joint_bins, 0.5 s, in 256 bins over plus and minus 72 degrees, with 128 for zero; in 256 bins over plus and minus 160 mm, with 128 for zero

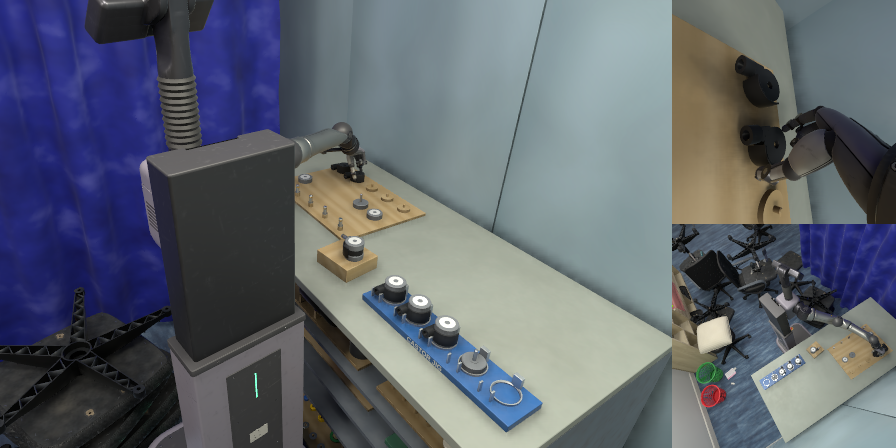R joints 64 42 -98 36 -60 49 159, 348 -751 41, -22 -13 -97, 49 -87 0, 41, tips 12 2 105, 13 76 106, 5 36 62, -8 34 55. Torso joints 701. Base. Camera -799 359 763, 64 -57 -51, -65 -76 4

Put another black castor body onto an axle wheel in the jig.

127 128 128 127 128 127 129 118 128 131 128 128 123 128 128 128 129 128 128 129 128 128 128 128
